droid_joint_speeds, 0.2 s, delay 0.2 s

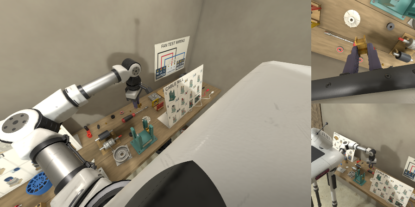R joints -21 99 78 110 80 98 55, 629 -257 187, 4 0 -100, -59 81 -2, 19. Torso joints 662. Base. Camera 232 -54 607, 54 -48 -69, -66 -75 0

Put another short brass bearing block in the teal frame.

[-0.46, 0.11, -0.24, 0.61, -0.33, -0.06, 0.65, 0.91, -0.001, 0.000, 0.000, 0.00]
